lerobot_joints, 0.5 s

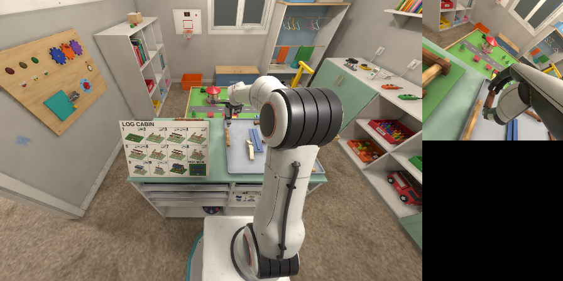R joints -4 19 100 -21 30 11, 720 46 110, -1 -1 -100, 100 -8 -1, 51, tips 21 29 177, 34 102 178, 9 102 178, -14 60 80, -31 60 72. Torso joints 427. Base. Head 0 48. Camera 21 157 692, 67 0 -74, 0 -100 0
{"j1.pos": -4.0, "j2.pos": 18.9, "j3.pos": 100.2, "j4.pos": -20.6, "j5.pos": 29.5, "j6.pos": 10.6, "grip.pos": 38, "thumb_x.pos": 21.2, "thumb_y.pos": 29.2, "thumb_z.pos": 176.7, "index_x.pos": 33.8, "index_y.pos": 102.0, "index_z.pos": 177.7, "middle_x.pos": 9.1, "middle_y.pos": 101.9, "middle_z.pos": 177.6, "ring_x.pos": -14.4, "ring_y.pos": 60.0, "ring_z.pos": 79.8, "little_x.pos": -31.3, "little_y.pos": 59.6, "little_z.pos": 72.1, "t1.pos": 426.9, "forward.pos": 0.0, "left.pos": 0.0, "turn_left.pos": 0.0, "pan.pos": 0.0, "tilt.pos": 47.9}

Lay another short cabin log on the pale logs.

{"j1.pos": -6.2, "j2.pos": 26.7, "j3.pos": 88.6, "j4.pos": 3.7, "j5.pos": 33.1, "j6.pos": -27.2, "grip.pos": 27, "thumb_x.pos": 22.1, "thumb_y.pos": 38.7, "thumb_z.pos": 174.7, "index_x.pos": 33.3, "index_y.pos": 97.6, "index_z.pos": 177.0, "middle_x.pos": 9.0, "middle_y.pos": 96.3, "middle_z.pos": 176.0, "ring_x.pos": -14.7, "ring_y.pos": 60.4, "ring_z.pos": 79.8, "little_x.pos": -30.8, "little_y.pos": 59.5, "little_z.pos": 71.9, "t1.pos": 426.9, "forward.pos": -0.1, "left.pos": 0.0, "turn_left.pos": 0.0, "pan.pos": -0.1, "tilt.pos": 47.9}
